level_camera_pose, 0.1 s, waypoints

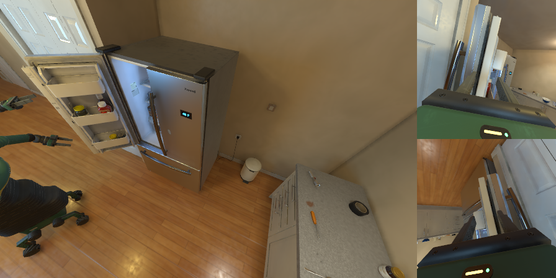R -1300 1142 930, 79 53 31, -36 -1 93, 60. L -1279 649 937, 91 -20 37, 38 0 -93, 55. Base. Camera 2131, 6 72 69, 100 -8 0
R175785483579553531464499593060 L180662484591480537538500407055 B500500500

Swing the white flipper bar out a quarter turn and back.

done
